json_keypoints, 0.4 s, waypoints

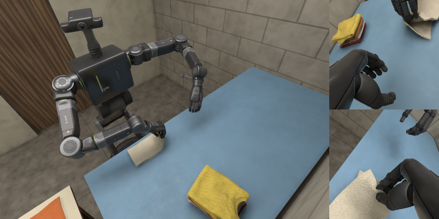R 377 70 877, 1 8 -100, 11 99 8, 1, tips 15 35 125, 22 51 126, 5 52 126, -13 47 122, -28 49 109. L 395 333 931, -7 -6 -100, -60 80 0, 46, tips 15 -16 124, 21 -77 125, 4 -78 125, -13 -77 122, -27 -80 109. Base. Camera 956 -282 1712, -59 42 -69, 65 75 -9
{"right": {"points": [376.0, 60.9, 996.6, 375.7, 59.9, 876.2, 378.0, 80.8, 877.8], "thumb": [15.2, 35.4, 124.7], "index": [22.1, 51.3, 126.0], "middle": [4.6, 51.7, 125.8], "ring": [-12.8, 47.2, 121.8], "little": [-27.8, 49.2, 109.4]}, "left": {"points": [403.5, 339.9, 1050.6, 374.9, 359.6, 931.1, 414.8, 306.8, 931.1], "thumb": [15.0, -16.2, 124.4], "index": [21.0, -77.1, 124.9], "middle": [3.6, -77.7, 124.9], "ring": [-12.9, -77.5, 121.9], "little": [-27.4, -79.8, 109.3]}, "base": [0.0, 0.0, 0.000]}

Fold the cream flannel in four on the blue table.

{"right": {"points": [376.2, 64.6, 993.8, 375.7, 64.0, 873.3, 377.9, 83.8, 874.9], "thumb": [16.7, 52.3, 118.8], "index": [20.4, 40.5, 121.6], "middle": [4.7, 46.5, 122.9], "ring": [-12.6, 47.3, 122.0], "little": [-27.7, 49.4, 109.4]}, "left": {"points": [403.4, 340.0, 1050.6, 375.0, 359.6, 931.0, 414.6, 307.1, 931.1], "thumb": [15.3, -15.6, 124.6], "little": [-27.6, -80.1, 108.8]}, "base": [0.2, 0.0, 0.000]}
